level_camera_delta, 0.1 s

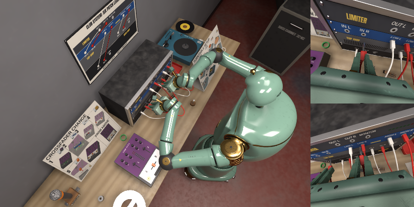R 57 1036 671, -56 75 36, 55 1 83, 13. L -22 1086 549, -57 73 37, 56 1 83, 13. Base. Camera 1298, 0 89 46, 100 0 0

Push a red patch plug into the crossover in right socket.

R492503500500500501487 L492500506501500501487 B500500500
